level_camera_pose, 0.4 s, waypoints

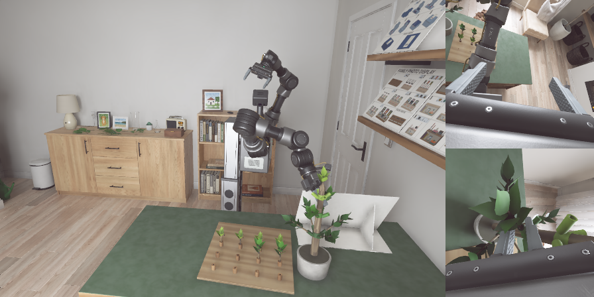R 410 535 1002, 31 72 -62, 4 -66 -75, 20. L 178 94 1576, -48 59 -65, -88 -35 33, 110. Base. Camera 1627, 0 29 96, 100 -1 0
R602634501531572438504434425020 L545524644452559435412465533110 B500500500

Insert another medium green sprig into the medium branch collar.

R599632502531572438504434425020
